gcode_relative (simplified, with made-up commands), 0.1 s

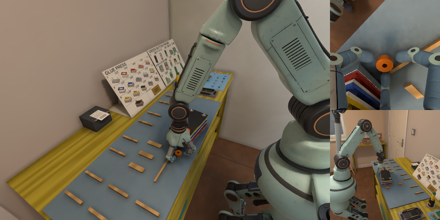R 358 124 14, 1 0 -100, 93 36 1, 43, tips 0 -30 133, 26 15 133, -25 15 131. Base. Camera 160 536 575, 43 -70 -58, -87 -49 -5

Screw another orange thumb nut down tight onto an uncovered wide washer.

G91 G1 X0.0 Y0.0 Z0.0 A0.0 B0.0 C0.0 S41.3
M100 (thumb) 0.0 3.5 0.0
M100 (index) -3.0 -1.8 -0.2
M100 (middle) 2.6 -2.2 0.7
